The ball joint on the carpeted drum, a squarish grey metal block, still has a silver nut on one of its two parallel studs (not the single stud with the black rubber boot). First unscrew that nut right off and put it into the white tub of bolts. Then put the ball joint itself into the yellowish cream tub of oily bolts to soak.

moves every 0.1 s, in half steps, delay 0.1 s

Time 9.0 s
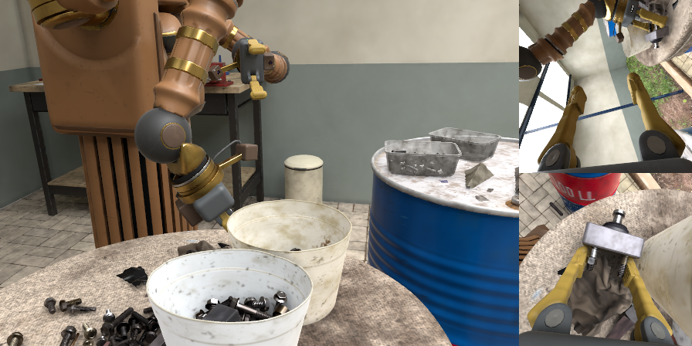C519 R494583398549586515529500404054e481470426 L498524461511510401499600510068e505533588

hold
hold
hold
hold
hold
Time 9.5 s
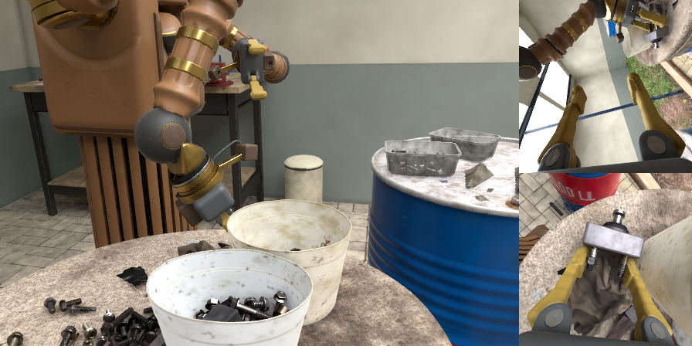C519 R494583398549586515529500404054e481470426 L498524461511510401499600510068e505533588

hold
hold
hold
hold
hold
hold
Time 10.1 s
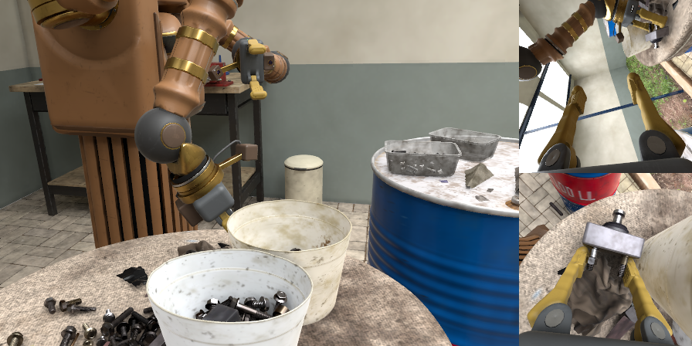C519 R494583398549586515529500404054e481470426 L498524461511510401499600510068e505533588

hold
hold
R491490513 L495502494
R484480526 L493506486
R477462535 L491510473
R475442535e502458532 L490512465
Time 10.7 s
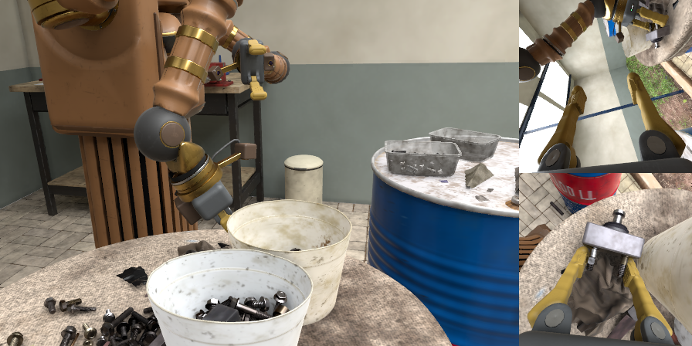C519 R493582401548586515529500404054e481468428 L498525459511510401499600510068e505534585

R471420527e497444535 L489516454
R469404519 L486518444
R472394516501496497500 L486520440
R477390516504492498500 L486522438
R489388519506482499500e471422541 L487522437
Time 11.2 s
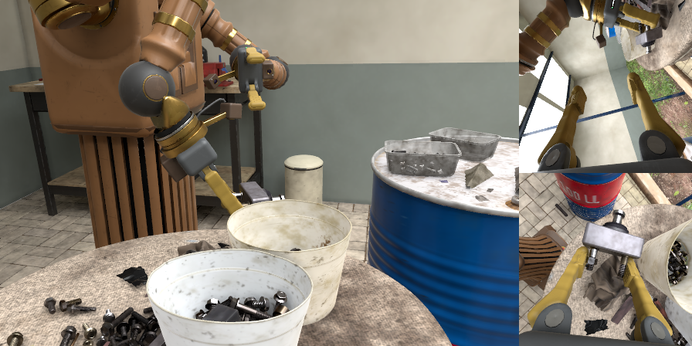C519 R488564406549586516530500405054e478452434 L497529448510510401499600510068e504537574

R504388522510474497500e473432544 L488522439
R516396523513466498500e478448542 L489518445
R524406522513464498500e483462533 L489516454
R521426516512470497500e490478520 L491510467
R517444512510478497500 L491508478
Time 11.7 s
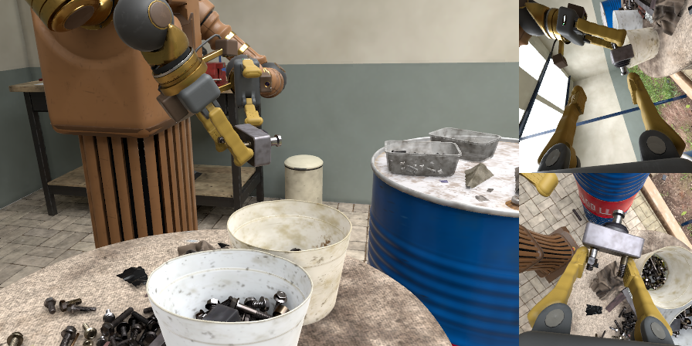C519 R490544410543584531549507413054e471438442 L495533436510510401499600510068e501540563

R508466507505486497500 L494504487
hold
hold
R496494502501500497500
L495498503
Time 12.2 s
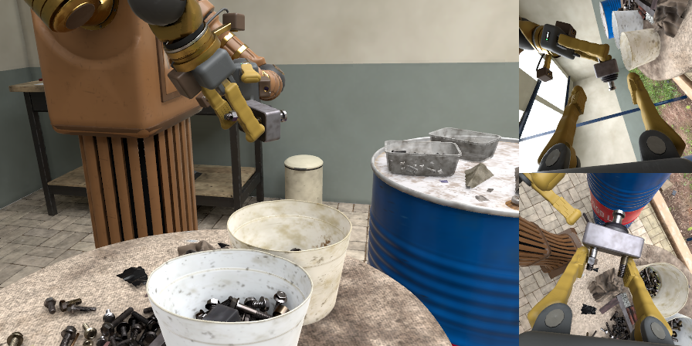C519 R492539412541583537556509418054e470437443 L495534433511510401499600510068e500540561

hold
hold
hold
hold
hold
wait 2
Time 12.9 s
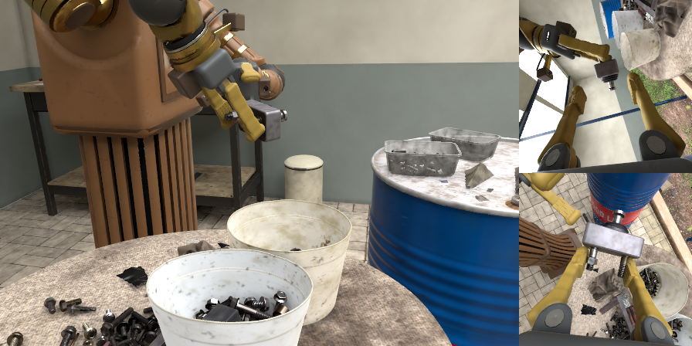C519 R492539412541583537556509418054e470436443 L495534434511510401499600510068e501540562

hold
hold
hold
hold
hold
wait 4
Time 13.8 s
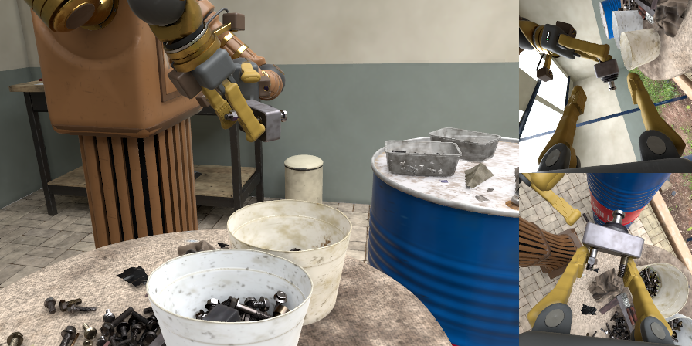C519 R492539412541583537556509418054e470436443 L495534434511510401499600510068e501540562

hold
hold
hold
hold
hold
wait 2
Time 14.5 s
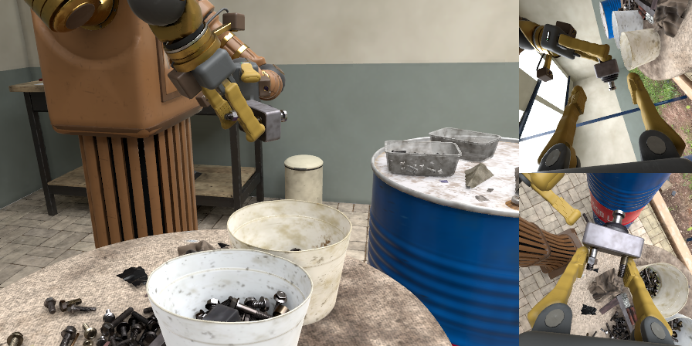C519 R492539412541583537556509418054e470436443 L495534434511510401499600510068e501540562

hold
hold
hold
hold
hold
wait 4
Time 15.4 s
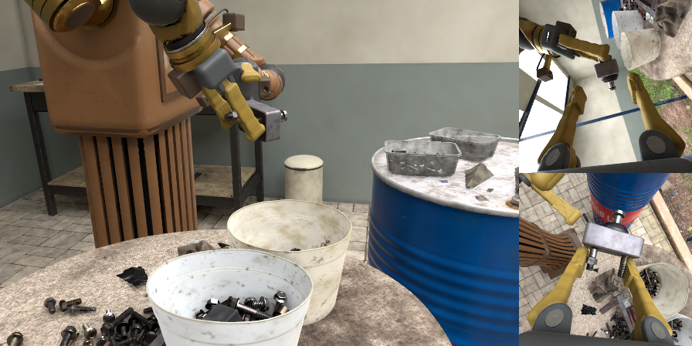C519 R492539412541583537556509418054e470436443 L495534434511510401499600510068e501540562

hold
hold
hold
hold
hold
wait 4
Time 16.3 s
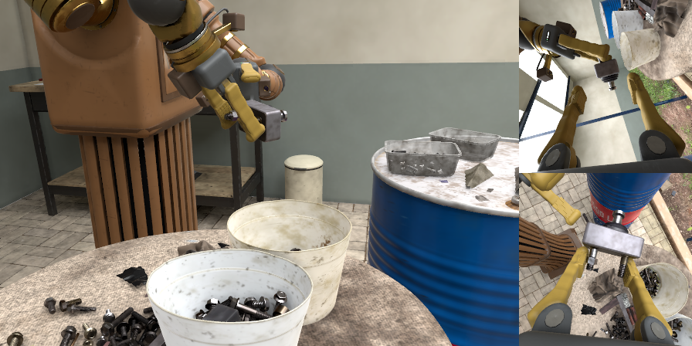C519 R492539412541583537556509418054e470436443 L495534434511510401499600510068e501540562

hold
hold
hold
hold
hold
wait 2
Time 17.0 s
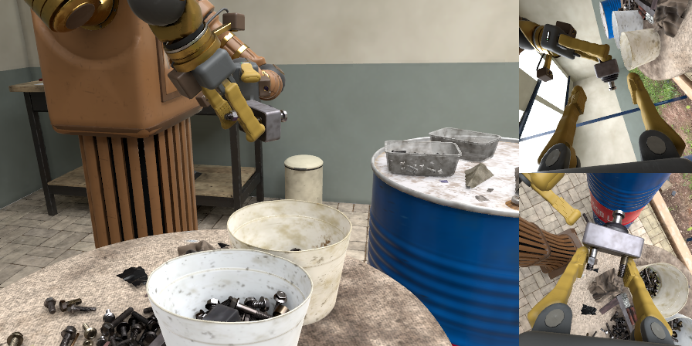C519 R492539412541583537556509418054e470436443 L495534434511510401499600510068e501540562

hold
hold
hold
hold
hold
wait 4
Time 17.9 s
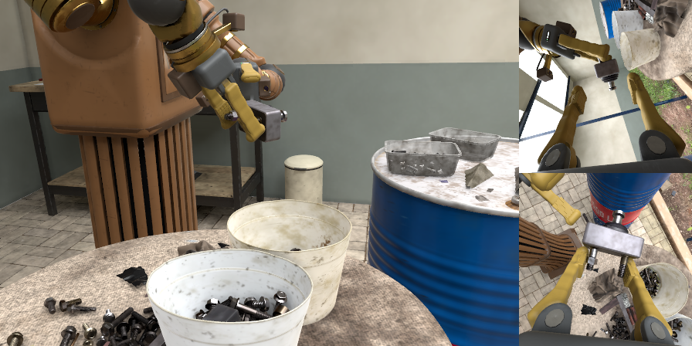C519 R492539412541583537556509418054e470436443 L495534434511510401499600510068e501540562

hold
hold
hold
hold
hold
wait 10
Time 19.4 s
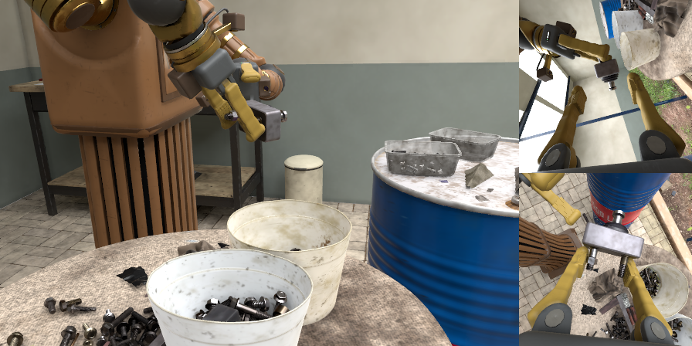C519 R492539412541583537556509418054e470436443 L495534434511510401499600510068e501540562

hold
hold
hold
hold
hold
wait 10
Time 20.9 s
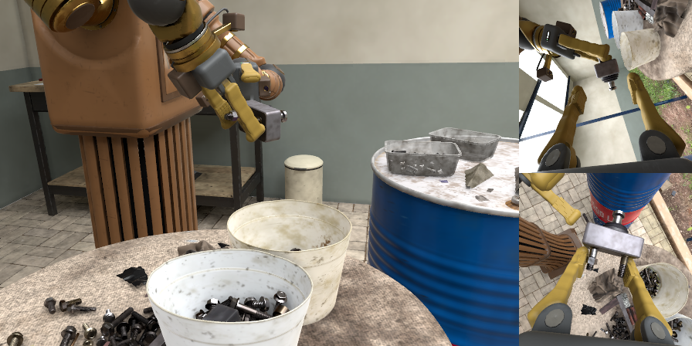C519 R492539412541583537556509418054e470436443 L495534434511510401499600510068e501540562

hold
hold
hold
hold
hold
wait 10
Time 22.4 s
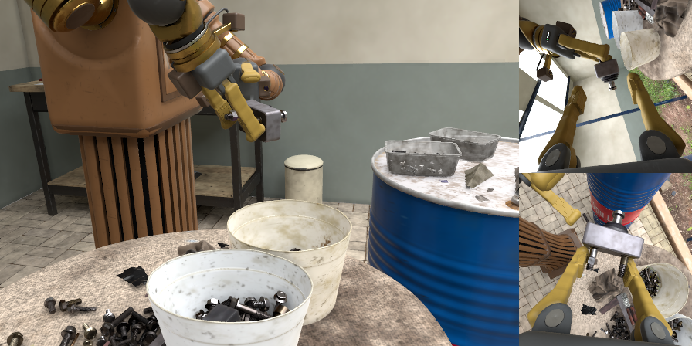C519 R492539412541583537556509418054e470436443 L495534434511510401499600510068e501540562

hold
hold
hold
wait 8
L495504485498500501500
L497506466499500503500
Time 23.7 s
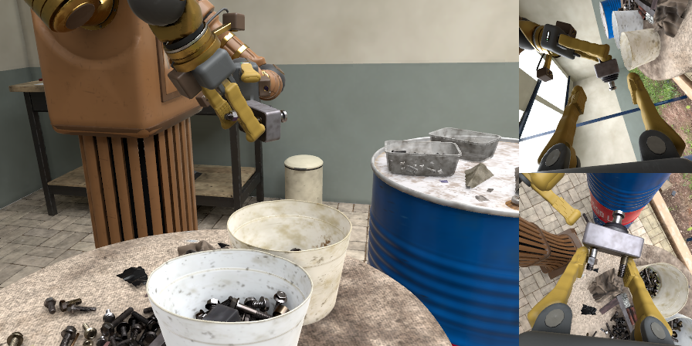C519 R492539412541583537556509418054e470436443 L495534434511510401499600510068e500540561

L498510441
L499510425499500503500
L500508422
L502506430
L502504444
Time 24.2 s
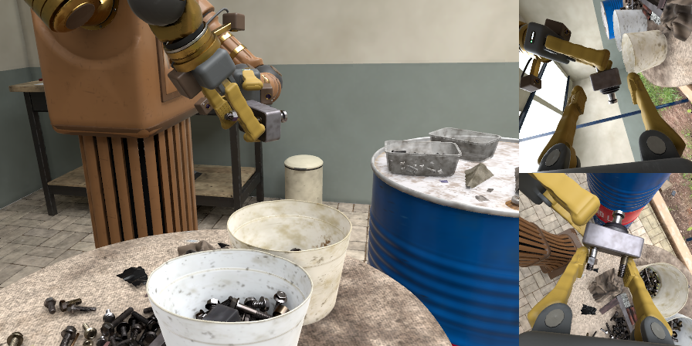C519 R492539412541583537556509418054e470436443 L496536420510509401497600509068e497539548

L500504458
L497502475
hold
hold
L496498502500500500465
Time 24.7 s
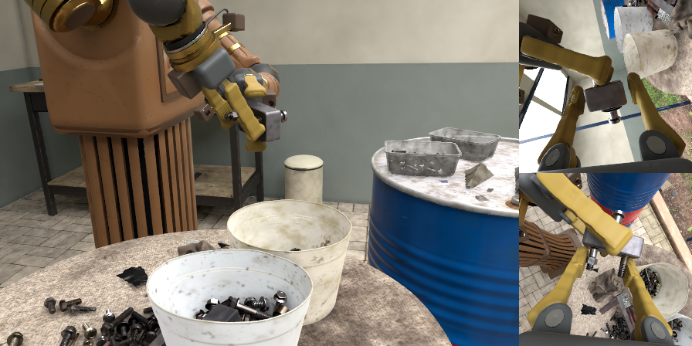C519 R492539412541583537556509418054e470436443 L497536413510509401497600509068e496538543

hold
hold
hold
hold
hold
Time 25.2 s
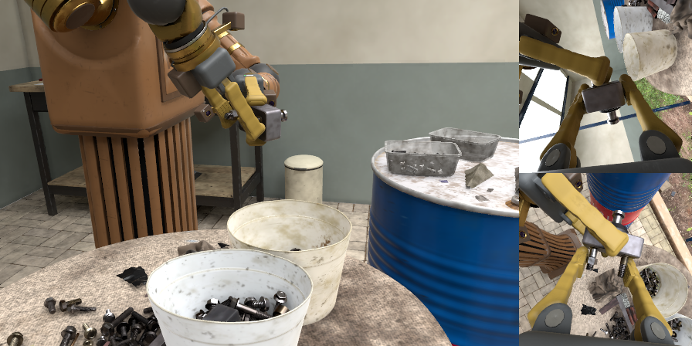C519 R492538412541583537556509418054e470436443 L497537413510509401497600509045e496538543

hold
hold
hold
L495496503
L495494503
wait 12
L495496504
hold
hold
hold
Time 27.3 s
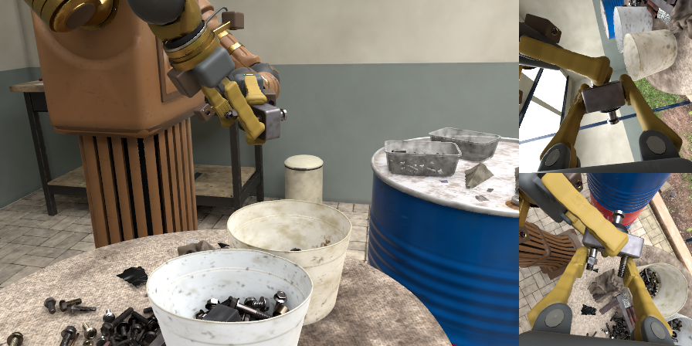C519 R492538412542583538556509418054e470436443 L497536413511509401497600509045e496537543

hold
R496498500500500500515
R496498500500500500514
R496498500
hold
R494496501
R488484494
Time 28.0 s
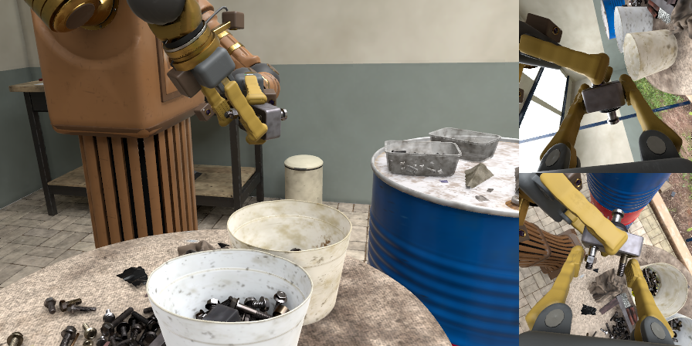C519 R492538411541583538556509418068e470436443 L497536413510509401497600509045e496538543

R481470489502502499500
R473462486518516500500 L494496501501500502500
R472464487537534502500 L494496501500500504500
R477472493553552517500e501518451 L494496501499498521500
R486478498560564533460e513528467 L496496502496496538500
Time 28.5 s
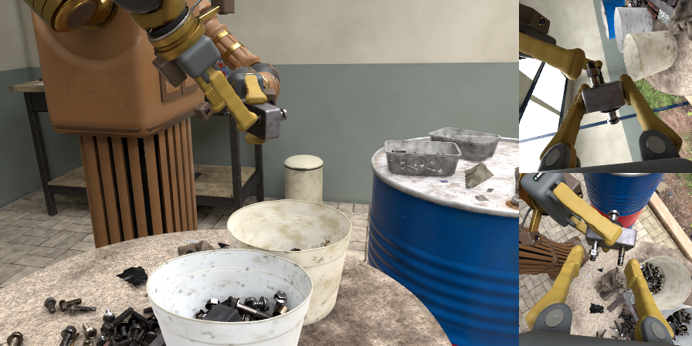C519 R488532409546577544542524413068e465433437 L497536413510509401493599509045e496538543

R495480503560568555460e530536499 L496496502493494559500e481516494
R501474506557570572460e539540517 L497496504492492575500
R506470504554572585473e547542533 L496494502490492585500
R511468504549576592500e548546535 L496496502490492589500
R513468505544580592500e543548530 L496496502491492587500
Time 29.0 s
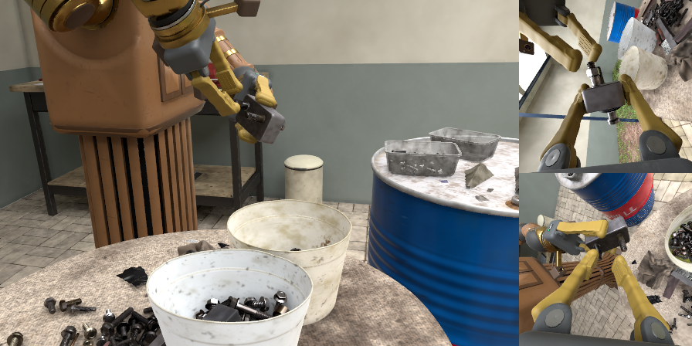C519 R489527409533577555474563427024e471438440 L497536413511510401443582502045e489544542

R514470506541582585500e537546522 L494496501492492580500
R509472505538584570500 L494494501493494563500
R504478503537584553500 L492494502496496546500
R498484501531574532500 L494496501498498528500
R494488501523558515500
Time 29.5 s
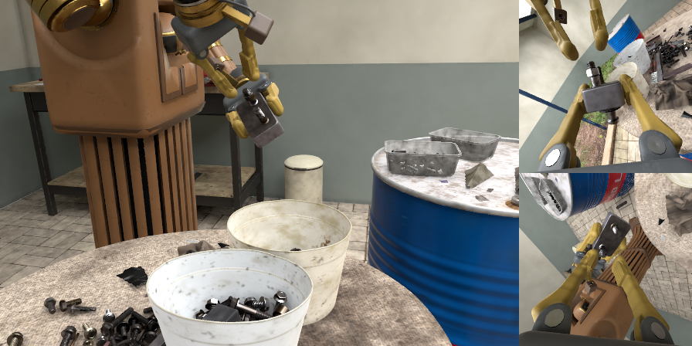C519 R492522410529575560416549479024e474441443 L497536413510510401413549496045e483548541

R494492501513536505500
R494496501505518502500
hold
hold
hold
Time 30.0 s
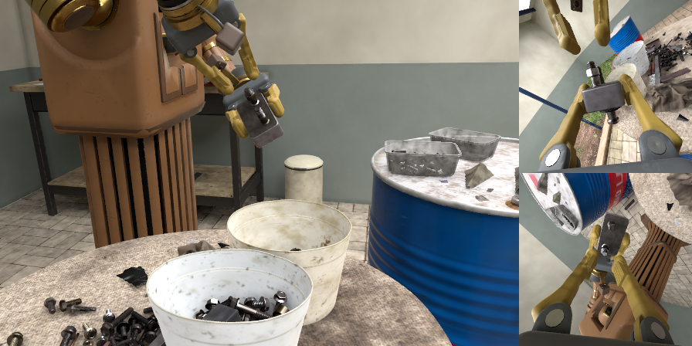C519 R492521410537572559412548496024e473440442 L498536413510510401412547496045e482548541

hold
R499508512498500501500e520524508
R503518521496502500500e524528517
R508526525
R508526525
R508524521498500501500
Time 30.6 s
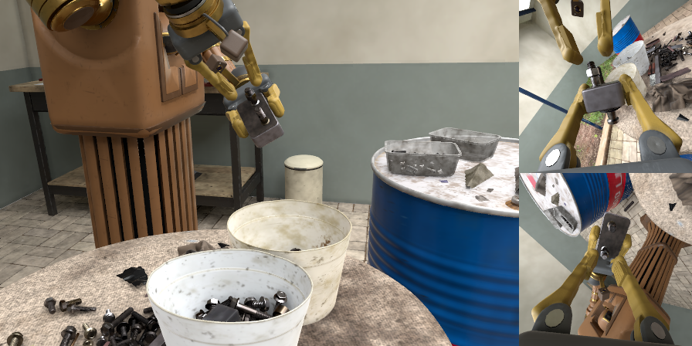C519 R494525413537573557412548496024e475442446 L498536413510510401412548496045e482548541

R504522518
R502514513
R499506507
hold
R496498502500500500485
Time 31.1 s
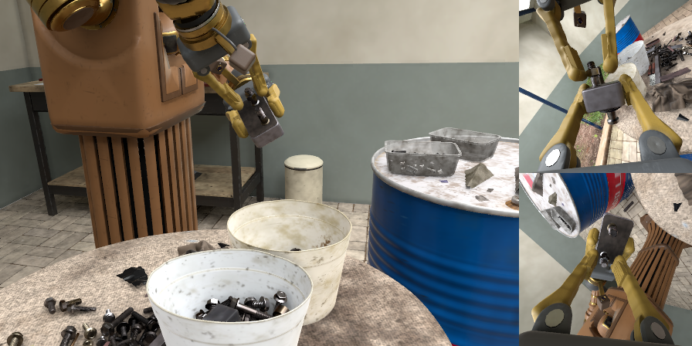C519 R495528416537574557412547496024e476443447 L498536413510510401412548496045e482548541

hold
hold
hold
hold
R494498501498500501495
R494498501498500501504
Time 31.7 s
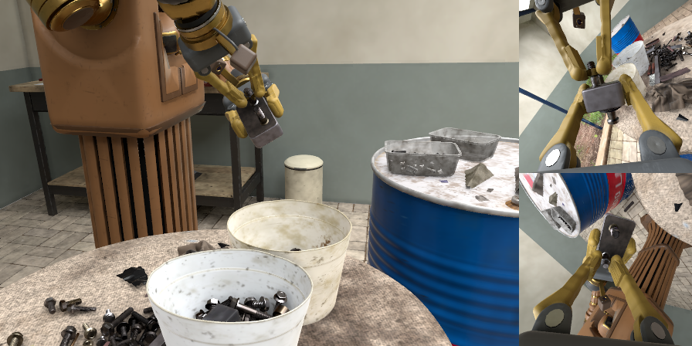C519 R495528416537573557412547496013e476443447 L497536413510510401412548496045e482548541

hold
R494500501500500500500
hold
hold
hold
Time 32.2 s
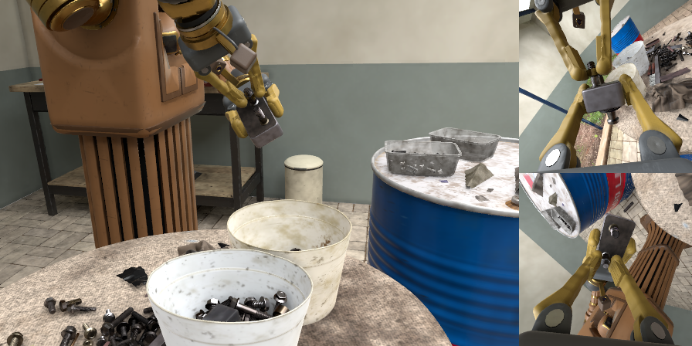C519 R495528416537574557412547496013e476443448 L497536413510510401412548496045e482548541

hold
R494498501482464473500
R493498499465428446500e503508488
R493498499449400422500
R493498499446392417500e499502485
R494498501446390415500
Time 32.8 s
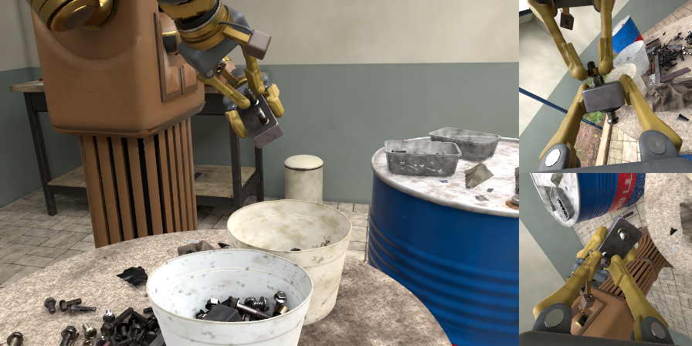C519 R495528416537574557439565455013e474441446 L497536413510510401412548496045e482548541

R494498501446390415500e497500484
R494498501444390416500
R494496501444388416500e494498483
R495496503446388415500
R495496503446388415500e493498477
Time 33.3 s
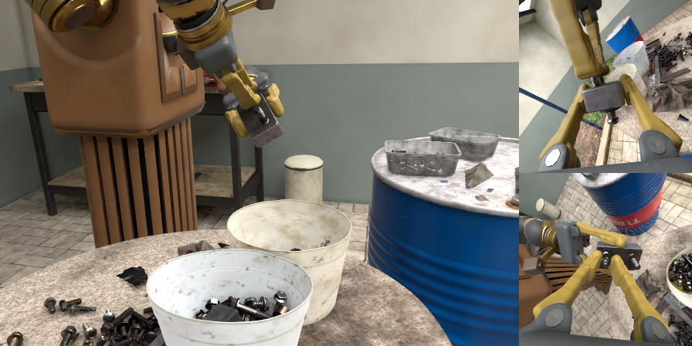C519 R495528416537574556534546418013e471437443 L497535413510510401412548495045e482548541

R494498501446388415500
R494498501446390415500e493500477
R495496503446390415500 L494498501
R493496503446390415500e490498474
R493496503446388415500e489498472
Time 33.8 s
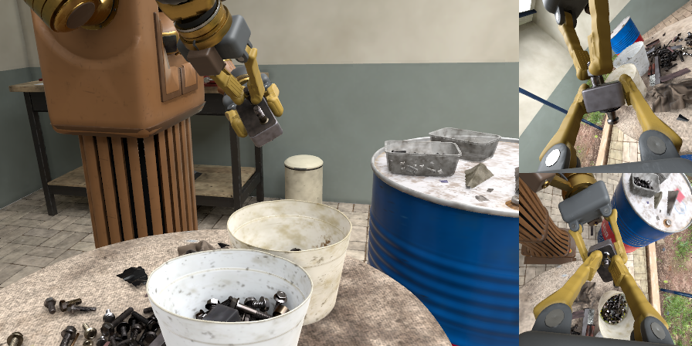C519 R495528415537574556592477470013e466433439 L497535413510509401412548496045e482548541

R493498503446388415500e488498470
R493498503446388415500e484498468
R492498502444390416500e481498465
R492498502444390416500e480498463
R492498502444390416500e479498461
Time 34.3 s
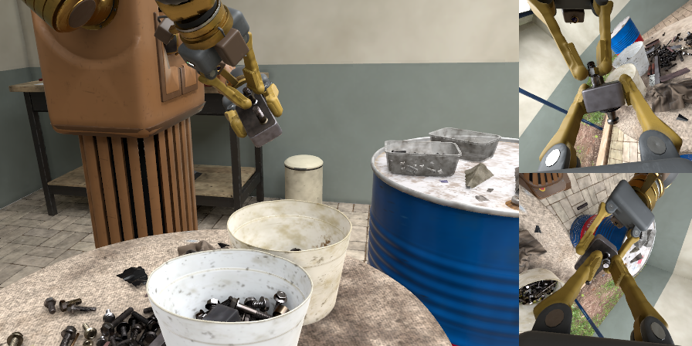C519 R495528415537574557551433554013e458428433 L497536413510510401412548496045e482548541

R492498502446388417500e477502458
R492498502446388417500e476504456
R492498502444390416500e473504453
R490498503448396421500e474506455
R490498503461426443500
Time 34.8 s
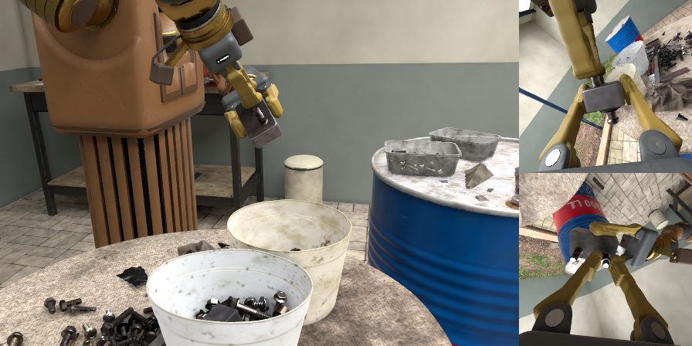C519 R495528415537574557454461580013e448425425 L497536413510510401412548496045e482548541

R492498502481460469500
R491500500493486490500
hold
hold
hold
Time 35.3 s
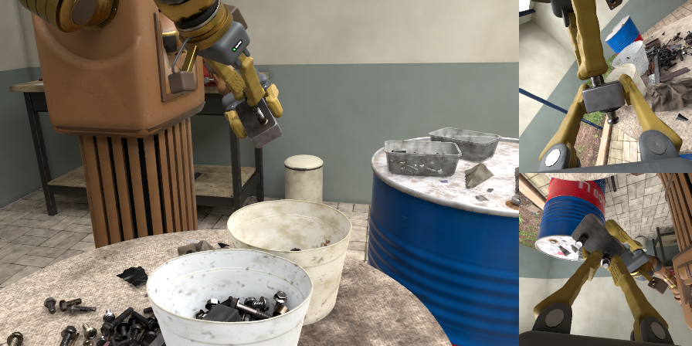C519 R495527415537573557430482569013e445425422 L497536413510510401412548496045e482548541

R495498504500500500500
hold
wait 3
R495498504500500500500
hold
hold
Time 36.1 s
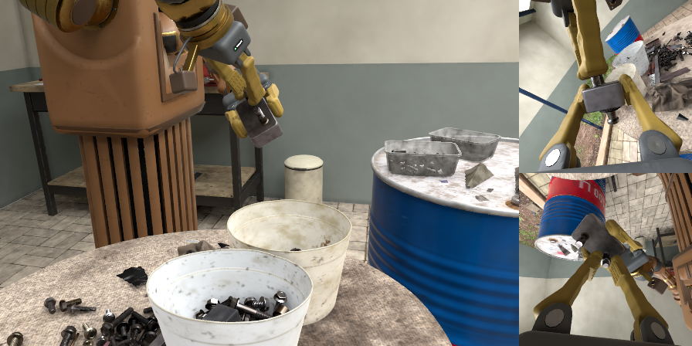C519 R496527416537574557429483568013e445424422 L497536413510510401412548496045e482548541

hold
hold
R491500500519538531514
R488500499537574558510
R490500498550602580500e576532537
R495500498554610583500e579536539
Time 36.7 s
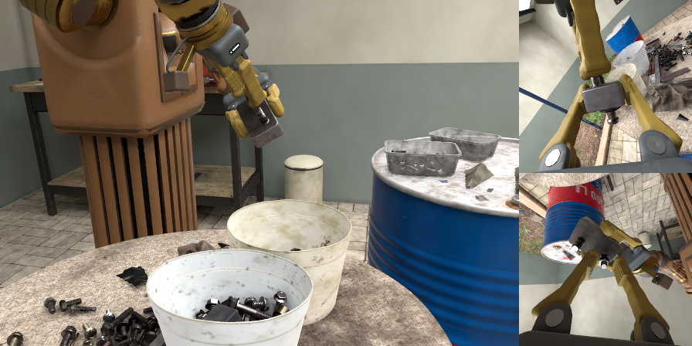C519 R495527416537574557453462580023e450425426 L498536413511510401412548496045e482548541

R497498499554610583500
R497498499554610583500
R496498500554610585500e563542529
R496500500554610585500
R496500502554610585500e558544528
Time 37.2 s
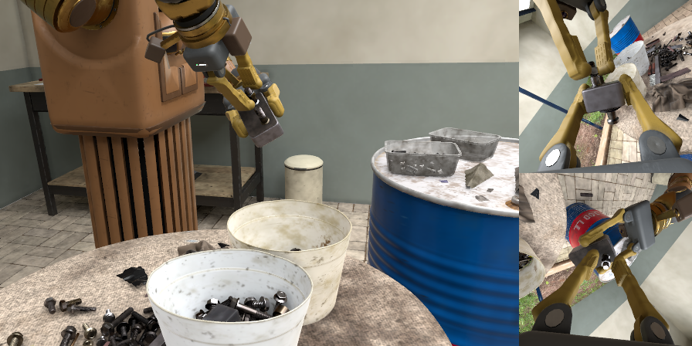C519 R495528415536574557549433556023e460429434 L497536413511510401412548496045e482548541

R496500502554610583500
R496498502554612583500e551542522
R496498502554612583500
R495498503556612584500e544542518
R496498500556610584500
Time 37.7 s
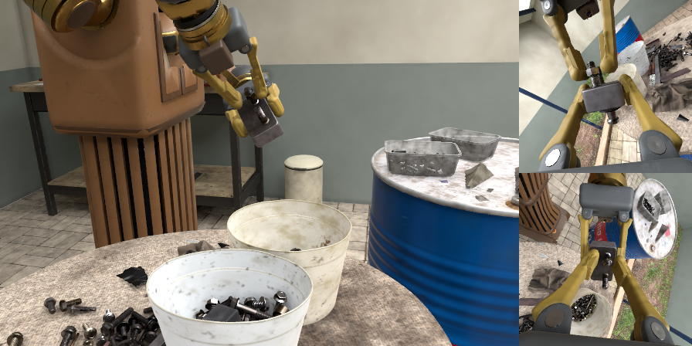C519 R495528415537574556593475472023e467434440 L497536413510510401412548496045e482548541

R494498501556610584500
R496498500554610583500e536540514
R495498503554610585500
R496498502554610585500
R496498502554610585500e531538509
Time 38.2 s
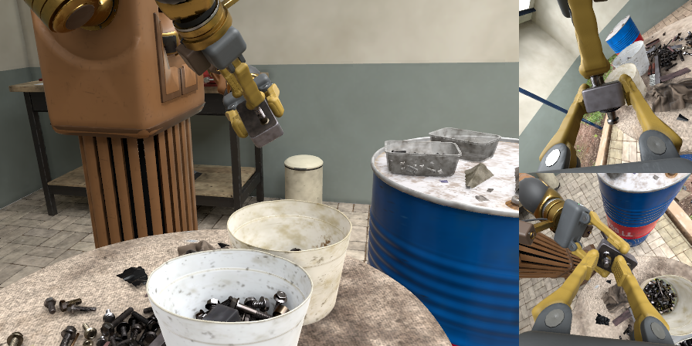C519 R495528415537574557537545418023e471438443 L498536413511510401412548496045e482548541

R496498500554610585500
R496500500554612585500e529538510
R496500502554612583500
R494500501554610583500e527536509
R495498503552604579486
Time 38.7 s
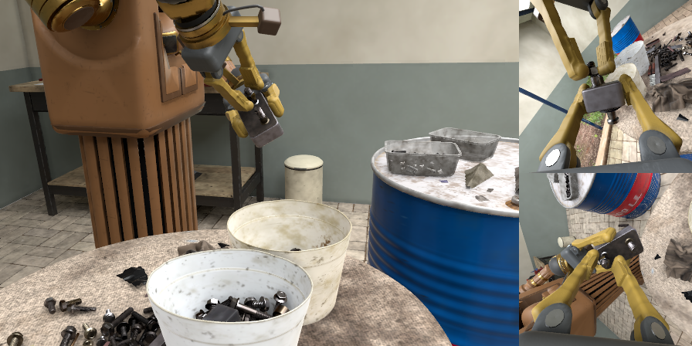C519 R495528415537574557441566453023e475442446 L498536413511510401412548496045e482548541

R494498501537574558500
R496498502519540531500
hold
hold
R494498501500500500495
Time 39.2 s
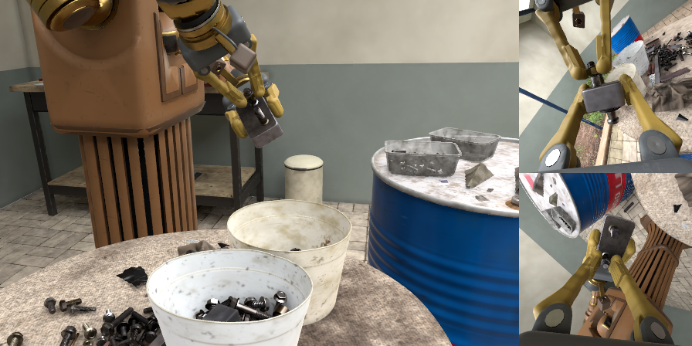C519 R495528415537574557412547496013e476444447 L497536413510510401412548496045e482548541

R494500501500500500504
hold
hold
hold
hold
R494498501481464474500e508514494
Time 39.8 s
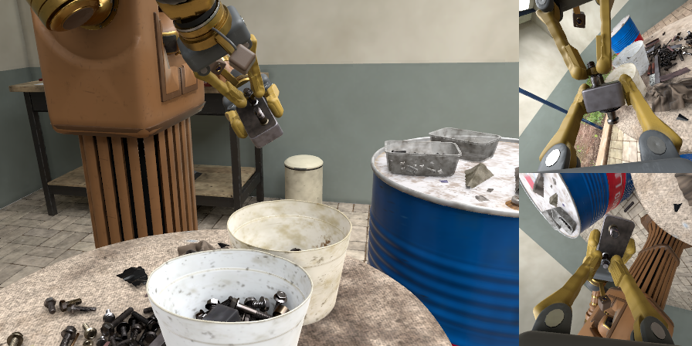C519 R495528415537573557412547496013e476444447 L497536413510510401412548496045e482548541

R494498501462428445500
R494498501449398422500e500504487
R493498499446390417500
R493498499444388416500
R495498498444390416500e495498480
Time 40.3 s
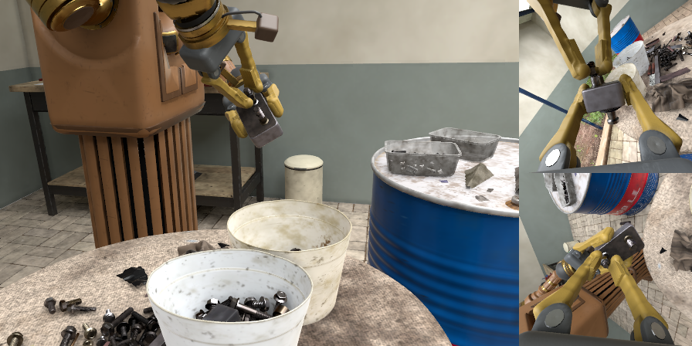C519 R495528415537574557465568435013e474441445 L497536413511510401412548496045e482548541

R494498501446390415500
R494498501446390415500e496502482
R494498501446388415500
R494498501444388416500
R494498501444388416500e491496478
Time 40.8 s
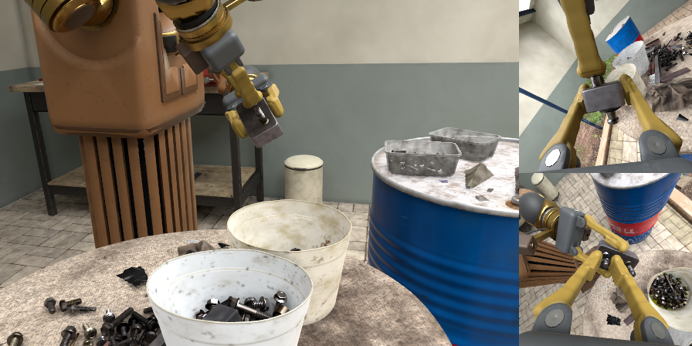C519 R495528415537574557560528425013e470437442 L497536413510510401412548496045e482548541

R494498501446390415500
R494498501446390415500e492500475
R494498501446388415500
R494498501443388414500e490498474
R494498501444388416500
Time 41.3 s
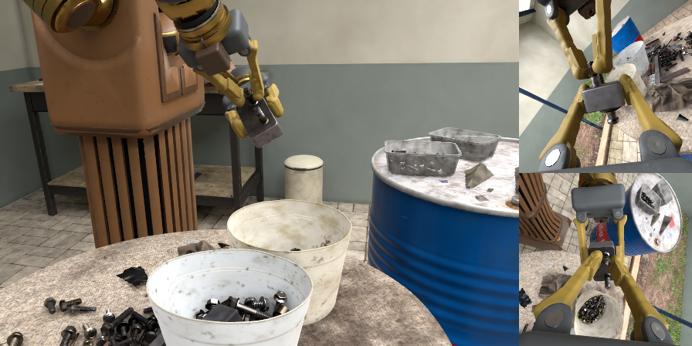C519 R495528415537574557591458496013e465432438 L497536413510510401412548496045e482548541

R494498501446390415500e487498469
R494498501446390415500
R494498501446388415500
R492498502444388416500e479500461
R492498502444388416500e479502461
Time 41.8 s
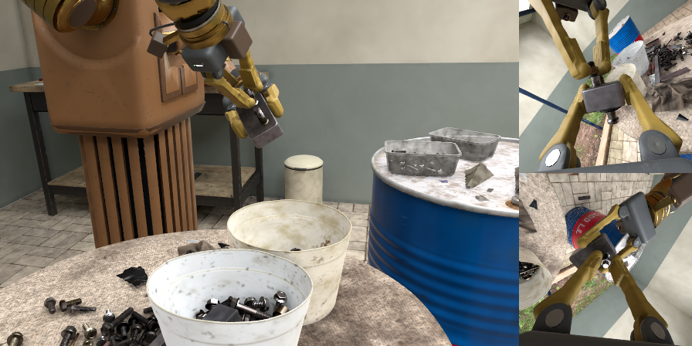C519 R495528415537574557523434571013e457428431 L497536413510510401412548496045e482548541

R492498502446390415500e478504459
R491498500446390415500e476506454
R491498500447396419500e476508454
R493498499461424443500e487510464
R494498501479460470500
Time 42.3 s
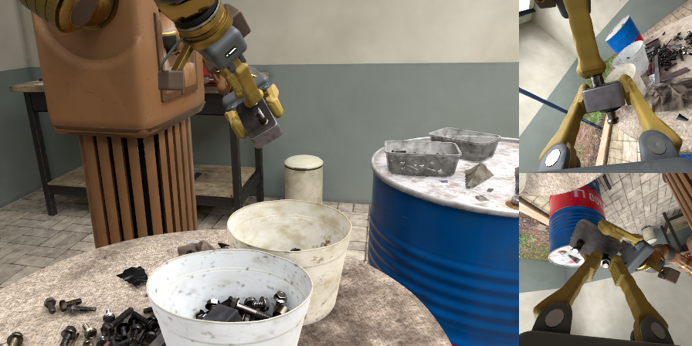C519 R495527415537574557432479571013e447425424 L497536413510510401412548496045e482548541

R494498501493486490500
hold
hold
hold
R495498504500500500500
hold
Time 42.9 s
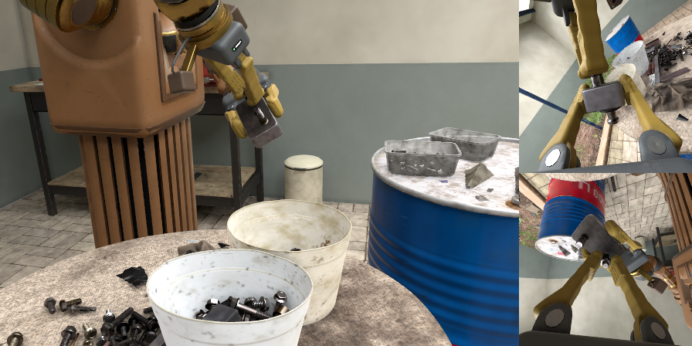C519 R495527415537573557430482569013e446425422 L497536413510510401412548496045e482548541

hold
hold
hold
R495498504500500500500
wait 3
R494500501518536529514
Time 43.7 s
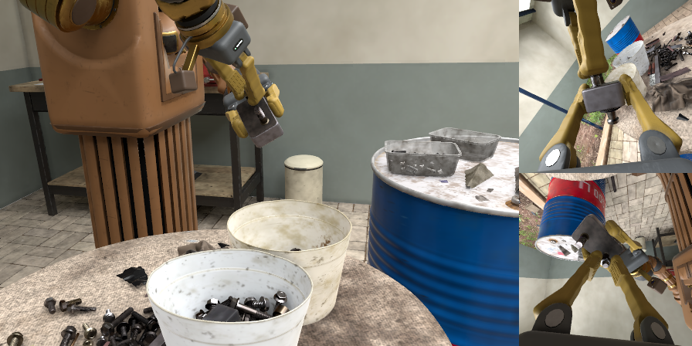C519 R496527415537574557429482569013e446424423 L497536413510510401412548496045e482548541

R490500498536572556510
R492500497549602578500e575532535
R495498498554610583500
R496498500554610585500e575538539
R496498502554610583500
